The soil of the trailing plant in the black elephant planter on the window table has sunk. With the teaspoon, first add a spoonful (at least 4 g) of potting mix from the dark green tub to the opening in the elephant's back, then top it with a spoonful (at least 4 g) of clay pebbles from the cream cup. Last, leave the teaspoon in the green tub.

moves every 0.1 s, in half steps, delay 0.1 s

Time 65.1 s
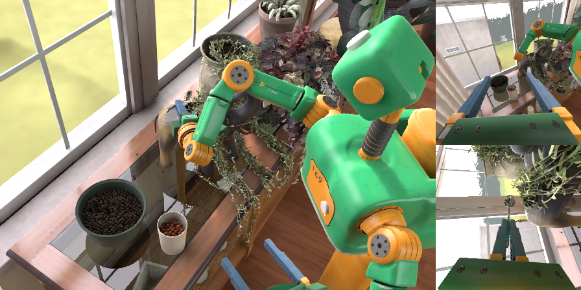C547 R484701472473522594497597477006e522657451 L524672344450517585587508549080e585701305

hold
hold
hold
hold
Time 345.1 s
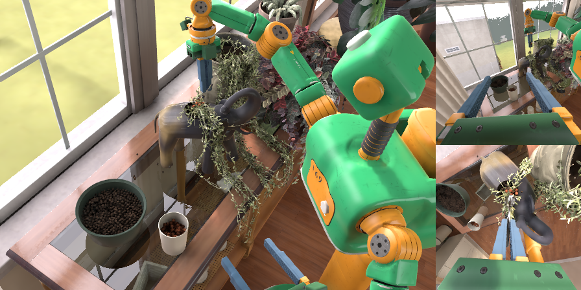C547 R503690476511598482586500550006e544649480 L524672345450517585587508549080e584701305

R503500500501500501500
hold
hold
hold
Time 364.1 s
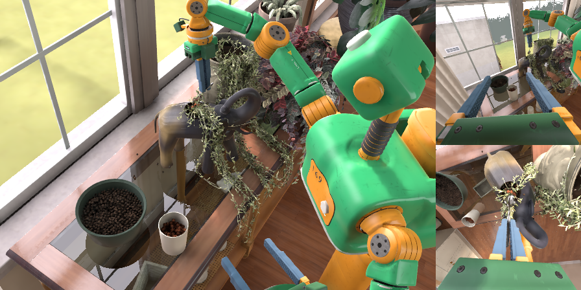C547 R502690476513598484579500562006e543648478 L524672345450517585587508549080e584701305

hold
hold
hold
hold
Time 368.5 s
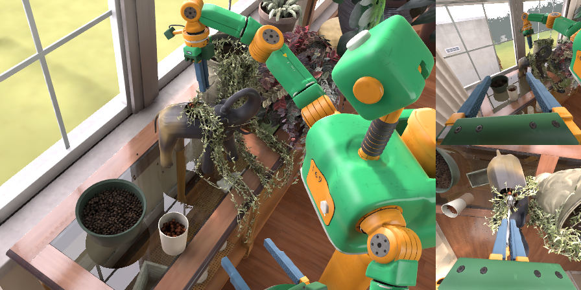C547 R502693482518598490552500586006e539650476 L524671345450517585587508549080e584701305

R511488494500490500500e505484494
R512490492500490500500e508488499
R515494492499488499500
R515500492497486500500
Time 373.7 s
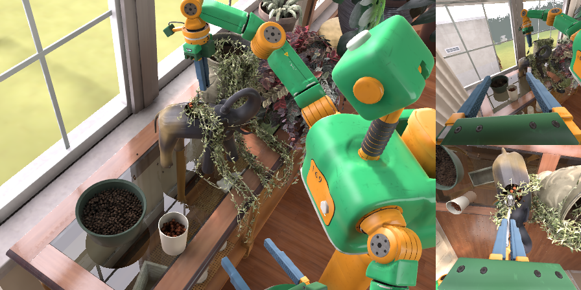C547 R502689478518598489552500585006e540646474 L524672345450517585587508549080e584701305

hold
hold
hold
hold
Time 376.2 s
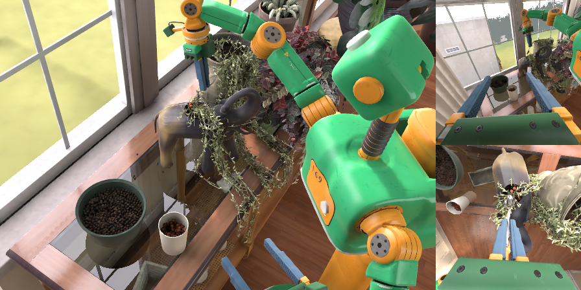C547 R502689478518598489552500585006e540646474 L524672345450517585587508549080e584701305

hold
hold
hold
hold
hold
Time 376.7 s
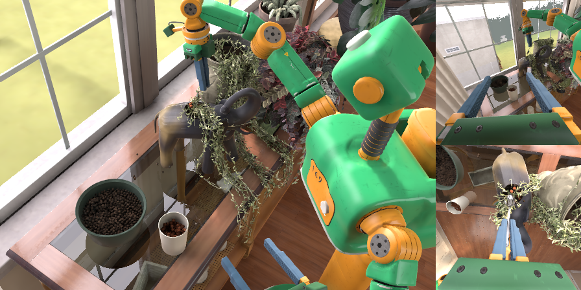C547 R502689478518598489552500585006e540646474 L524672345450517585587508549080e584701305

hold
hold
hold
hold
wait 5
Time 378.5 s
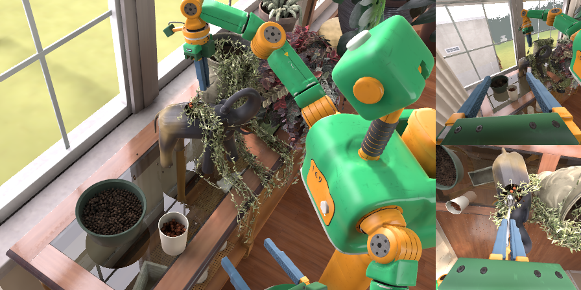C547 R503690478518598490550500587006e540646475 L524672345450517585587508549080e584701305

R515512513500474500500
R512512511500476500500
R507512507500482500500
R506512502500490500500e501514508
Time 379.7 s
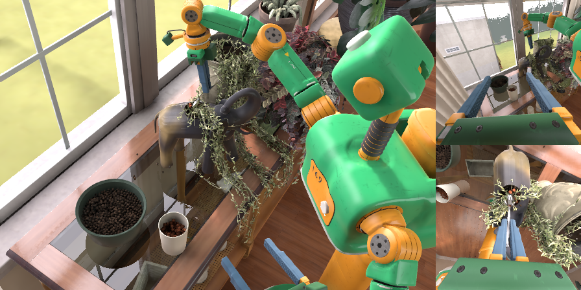C547 R503694481520598494531500595006e540649476 L524672345450517585587508549080e584701305

R496500499
R496500499
R494500500
R494502500
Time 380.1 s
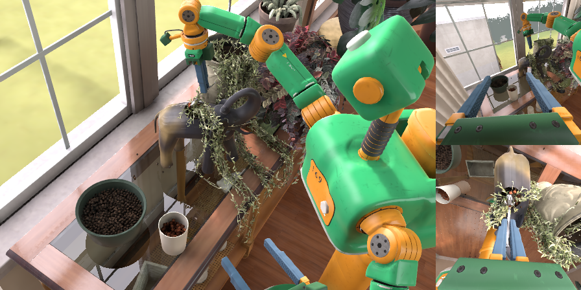C547 R502694481520598493531500595006e538649475 L524672345450517585587508549080e584701305

R496504499
R499502499
R500500500
R501494499500502503500
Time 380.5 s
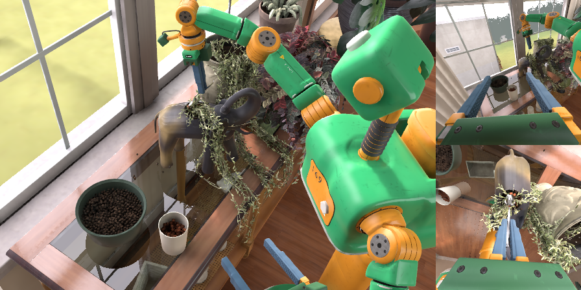C547 R500695481520598493531500595006e537649474 L524672345450517585587508549080e584701305

R503488500501504501500
R506486500500508500500
R507488498499512499500
R504492498500514500500
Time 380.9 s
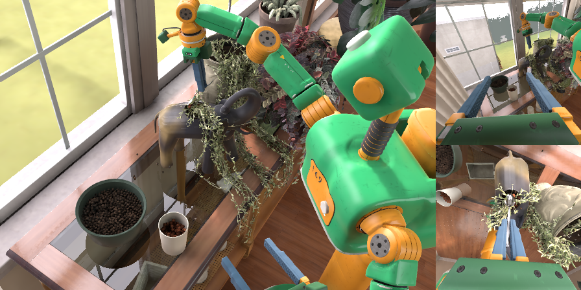C547 R501692481519598493535500594006e537649473 L524672345450517585587508549080e584701305

R506498500500518500500
R506500502500522500500e503494500
R504502504500522500500
R503502503500518500500
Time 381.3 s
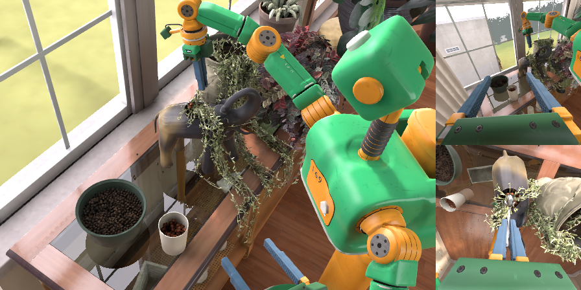C547 R501692482518598490547500588006e537648473 L524671345450517585587508549080e584701305

R503504500500512500500
R503506497
R503510497501504501500
R503510497e504510511
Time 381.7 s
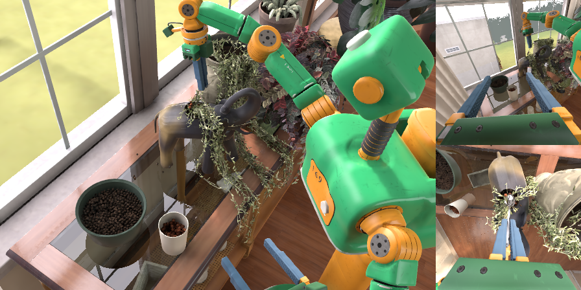C547 R501693482518598489554500584006e538648474 L524672345450517585587508549080e584701305

R501508499500502500500e499512504
R504504498e495510503
R504498498500502500500
R507490495
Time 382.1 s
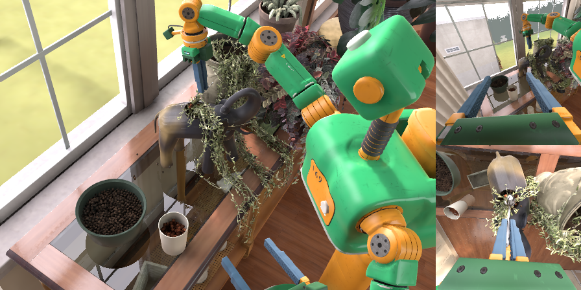C547 R501695481517598489555500583006e538650476 L524672345450517585587508549080e584701305

R508484494
R508482491
R508484488
R508486485e504482493
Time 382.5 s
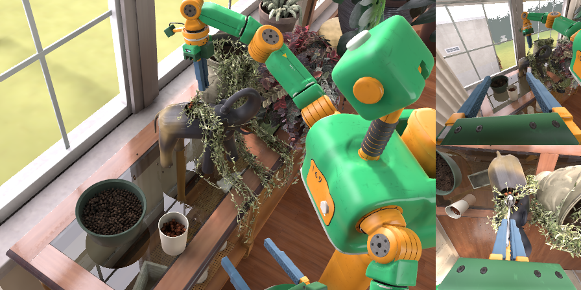C547 R502692480517598489556500583006e539648475 L524671345450517585587508549080e584701305

R505488486e504484493
R503492487e501492496
R504494490e500496497
R504496493
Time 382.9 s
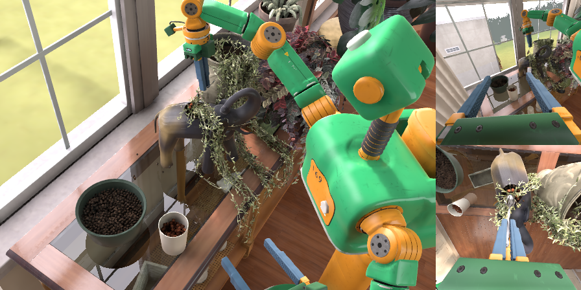C547 R502689478517598489556500583006e540646474 L524672345450517585587508549080e584701305

hold
hold
hold
hold
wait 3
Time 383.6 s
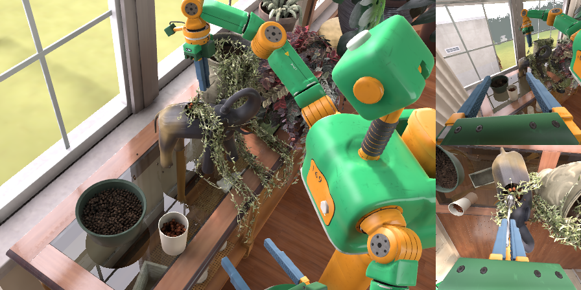C547 R502689477517598489556500583006e540646474 L524672345450517585587508549080e584701305

hold
hold
hold
hold
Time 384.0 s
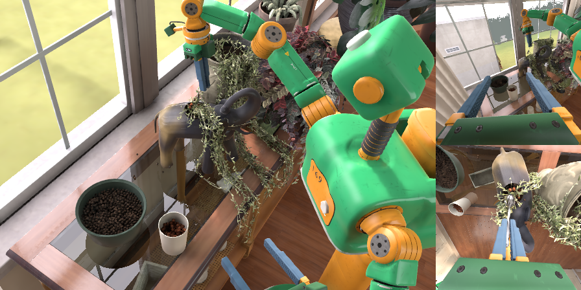C547 R502689477517598489556500583006e540646474 L524672345450517585587508549080e584701305

hold
hold
hold
hold
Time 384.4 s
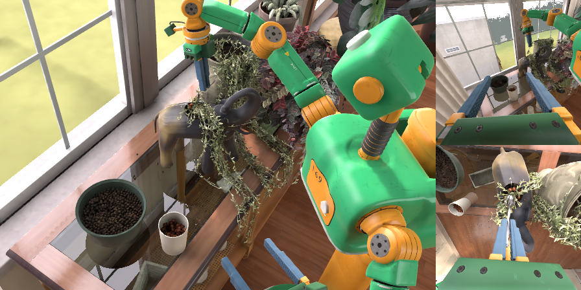C547 R502689477517598489556500583006e540646474 L524672345450517585587508549080e584701305

hold
hold
hold
hold
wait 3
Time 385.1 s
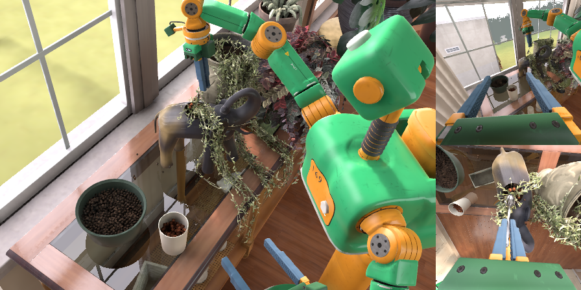C547 R502689477517598489556500583006e540646474 L524672345450517585587508549080e584701305

hold
hold
hold
hold
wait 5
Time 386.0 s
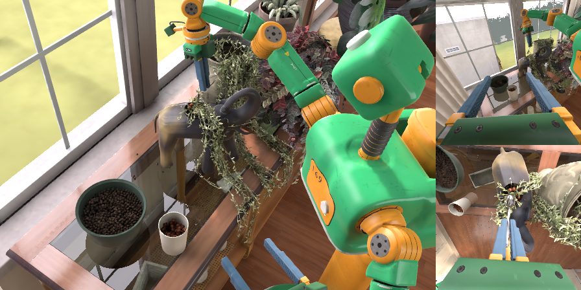C547 R502689477517598489556500583006e540646474 L524672345450517585587508549080e584701305

hold
hold
hold
hold
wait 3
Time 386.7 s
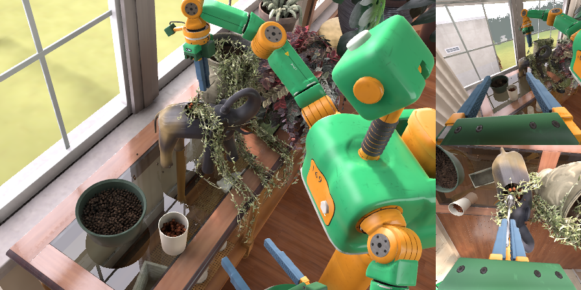C547 R502689477517598489556500583006e540646474 L524672345450517585587508549080e584701305

hold
hold
hold
hold
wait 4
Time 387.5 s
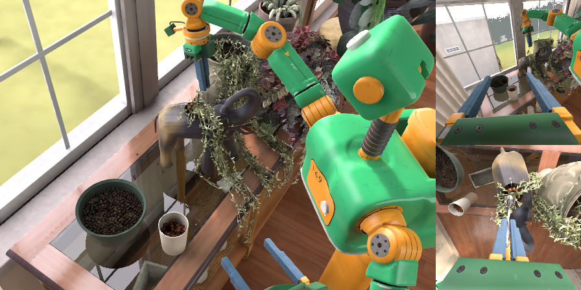C547 R502689477517598489556500583006e540646474 L524672345450517585587508549080e584701305

hold
hold
hold
hold
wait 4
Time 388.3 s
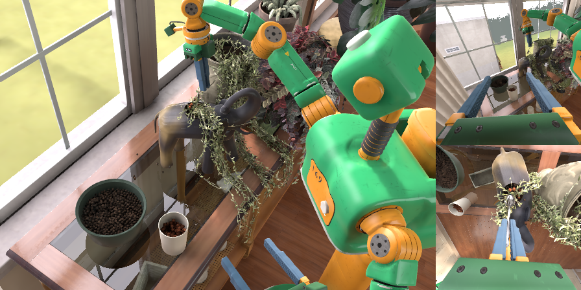C547 R502689477517598489556500583006e540646474 L524672345450517585587508549080e584701305

hold
hold
hold
hold
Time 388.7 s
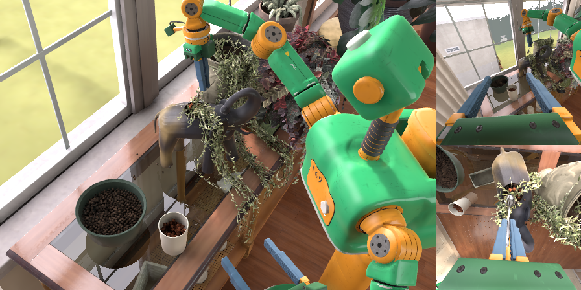C547 R502689477517598489556500583006e540646474 L524672345450517585587508549080e584701305

hold
hold
hold
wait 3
R504504501500492500500
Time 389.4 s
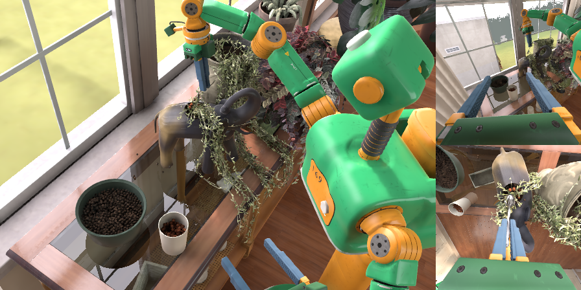C547 R502689477517598489556500583006e540646474 L524672345450517585587508549080e584701305

R507508504500486500500
R507512507500478500500
R509514508500474500500
R507514507500476500500
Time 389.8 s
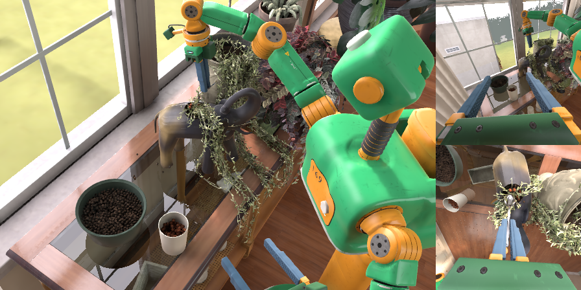C547 R503692478519598491543500590006e541647476 L524672345450517585587508549080e584701305

R506514505500480500500e501514508
R504512504499484501500e501516508
R504510504499488501500e501512508
R503508503e499508504
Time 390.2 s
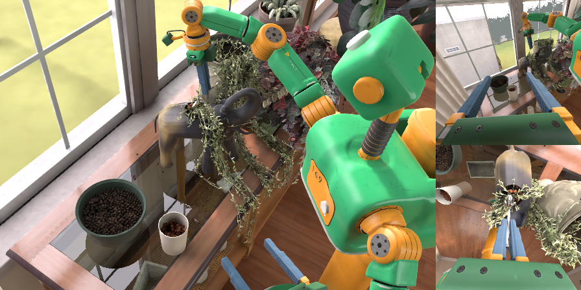C547 R503694480520598493532501595006e541650478 L524672345450517585587508549080e584701305

R503506503500496500500
R501502501
R499500501501500501500
R497500500
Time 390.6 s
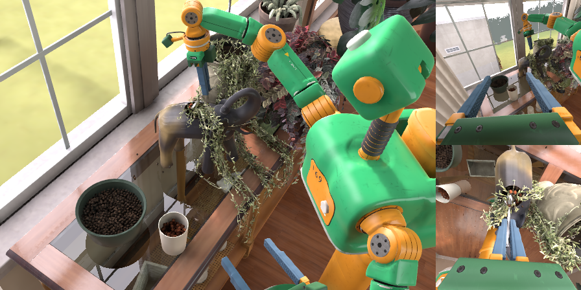C547 R503695480520598493530501595006e541650478 L524672345450517585587508549080e585701305

R494502500
R494500500
R494500500
R494500500
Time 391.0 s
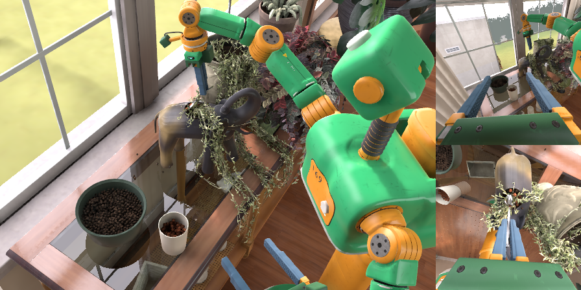C547 R501695480520598493531500595006e539650476 L524672345450517585587508549080e585701305

R497498500
R500494500
R500490500500502500500
R501488499501504499500
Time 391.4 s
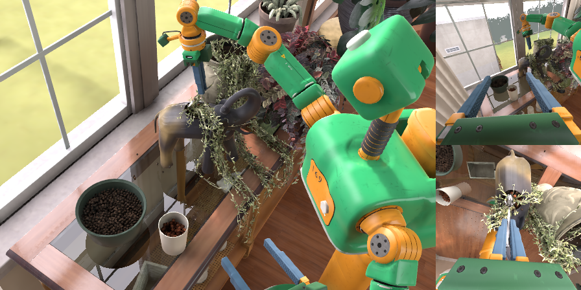C547 R500694481519598493531501595006e537650474 L524671345450517585587508549080e585701305

R503486497501506499500
R505490497500508500500e499490492
R508496497500512500500
R514498499500518500500
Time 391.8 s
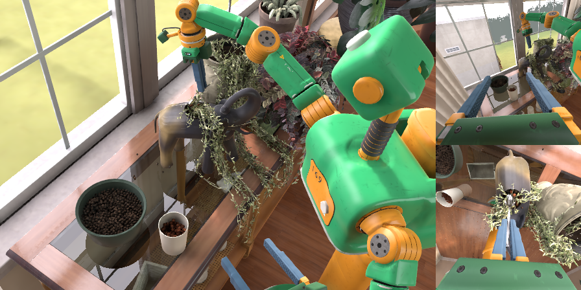C547 R501693480520598492537500593006e537648473 L524672345450517585587508549080e584701305

R517500499500522500500
R517500499500520500500
R513502498500514500500
R507506498500510500500
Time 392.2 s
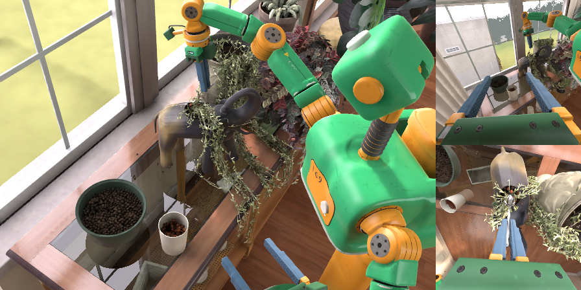C547 R503693480518598490549500587006e541648477 L524671345450517585587508549080e584701305

R503510497500508500500
R503510497
R501508499499502501500
R500504500499502501500e497510503
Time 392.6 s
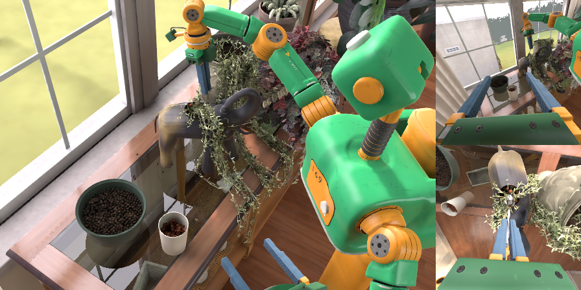C547 R503695480518598489552500585006e542649478 L524672345450517585587508549080e584701305

R500502500e494510500
R499500501e490506496
R497500503
R496500504
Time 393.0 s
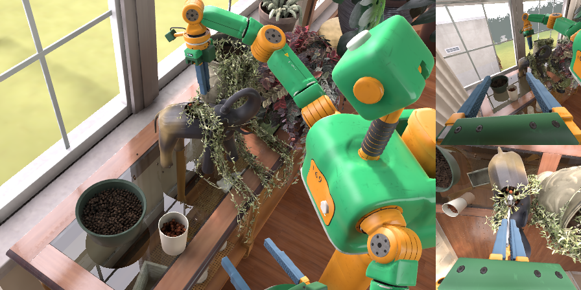C547 R502695481518598488553501585006e540651478 L524671345450517585587508549080e584701305

R496500504
R497500503
R499500501
R499498501
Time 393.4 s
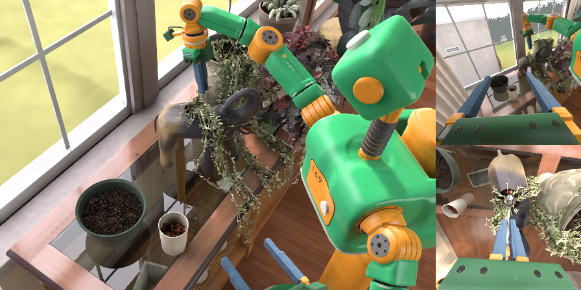C547 R501695481518598488553501585006e539651476 L524672345450517585587508549080e584701305

R500494500
R501490499
R501484499
R504482498
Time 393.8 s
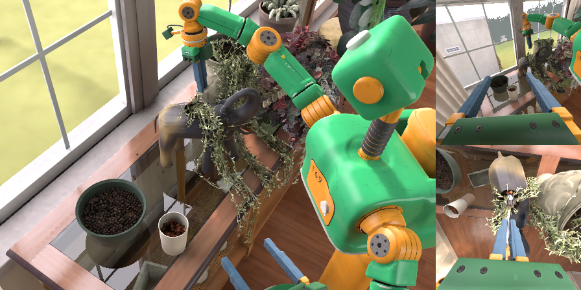C547 R501693481517598488553501585006e537650474 L524672345450517585587508549080e584701305

R505484494501502499500
R508484485
R510486480500504500500
R510488480500504500500
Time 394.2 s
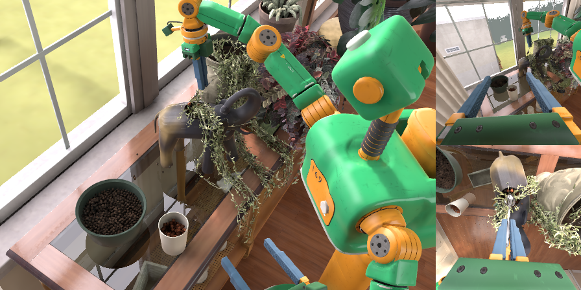C547 R501690479517598489554500584006e538647474 L524672345450517585587508549080e584701305

R510492485500504500500
R508494491
R504498496e503494497
Re500494494
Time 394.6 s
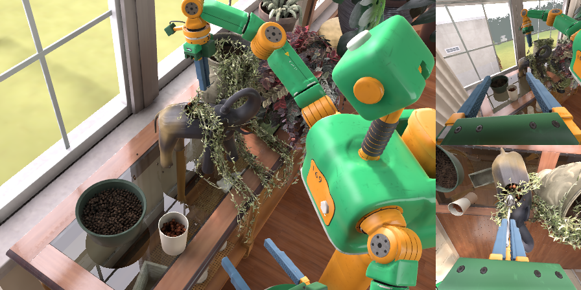C547 R502689477517598489555500583006e540646474 L524671345450517585587508549080e584701305

hold
hold
hold
hold
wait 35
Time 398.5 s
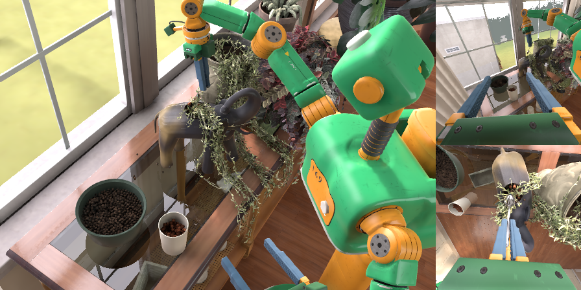C547 R502689477517598489555500583006e540645474 L524672345450517585587508549080e584701305

hold
hold
hold
hold
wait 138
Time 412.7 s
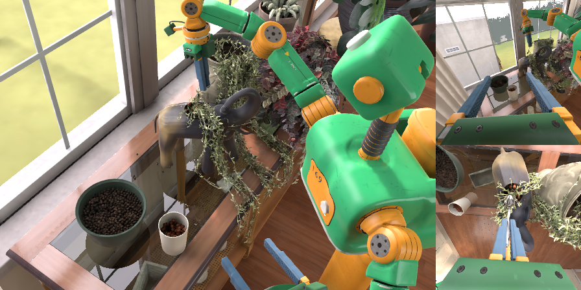C547 R502689477517598489555500583006e540645474 L524672345450517585587508549080e584701305

hold
hold
hold
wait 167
R498494493
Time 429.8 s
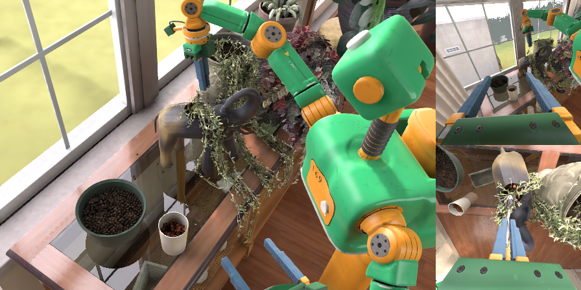C547 R502689477517598489555500583006e540645474 L524672345450517585587508549080e584701305

R493488486500500503500
R486486480502500504500
R479488473503500505500
R472498456508494512500
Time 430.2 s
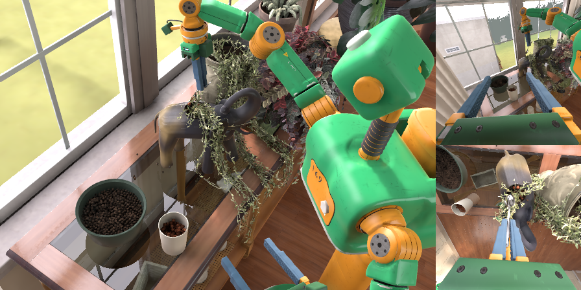C547 R499687473515598490555500583006e538644471 L524671345450517585587508549080e584701305

R468506442513488522500
R466512433515482529500e518500519
R463514430513480533500e507510517
R454522428511480533500e493516505
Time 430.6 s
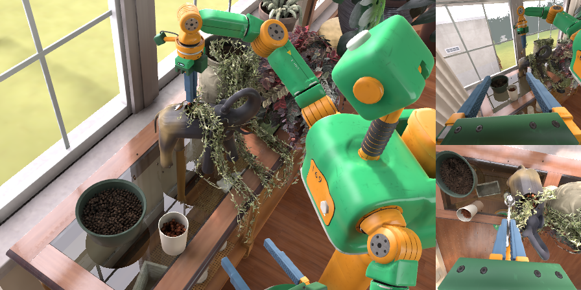C547 R491689460498600503545498589006e540643473 L524671345450517585587508549080e585701305

R447532427510480531500e483514493
R443548428507480528500e472520486
R441562431506480527500e469522483
R441572437504482522500
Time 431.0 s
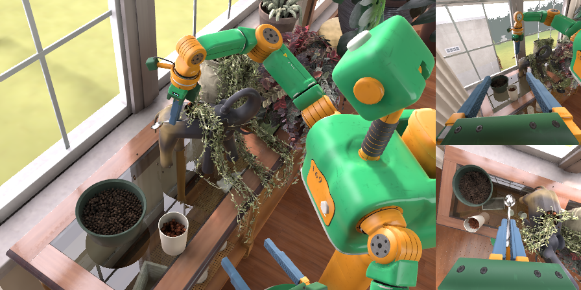C547 R480699446479597509533499594006e535647469 L524672345450517585587508549080e584701305

R443576441504484522500
R443578444503484524500
R443578447503484524500e464538468
R442578448503486524500e464544463
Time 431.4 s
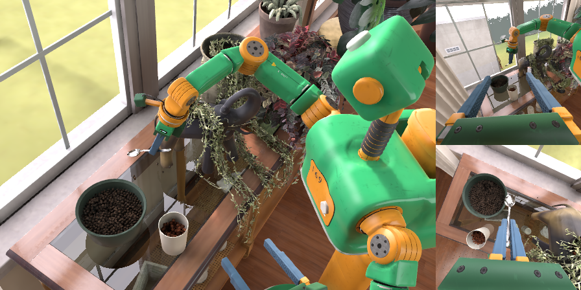C547 R467715434464593509523499597006e527653463 L524672345450517585587508549080e585701305

R440580447503488527500
R437578450503490530500
R437576450503490532500e471562448
R439576454503490532500e475570443
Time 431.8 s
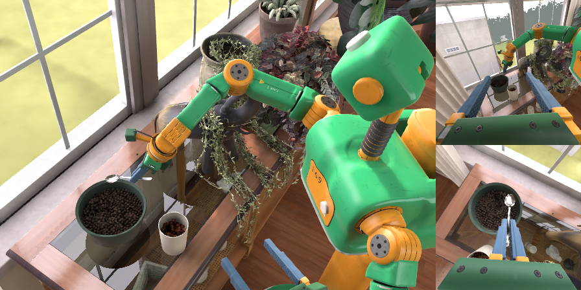C547 R453734422445583509515499599006e520663452 L524672344450517585587508549080e585701305

R445576457502492531500e485574441 Le497498500
R464568471502494525500e493568454
R484562485500496518500e500564473
R496554496501498511500e506554484
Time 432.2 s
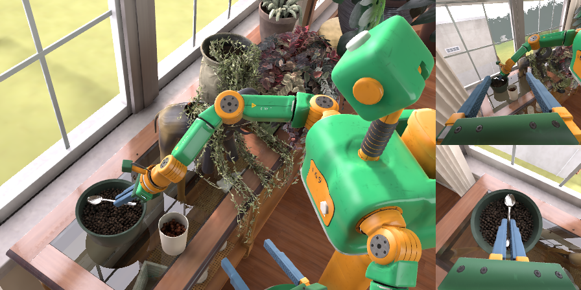C547 R446747416433574508513500599006e519677443 L524672344450517585587508549080e585701305

R501550501501498508500
R503538503502498507500
R503526503
R503512503500500503500
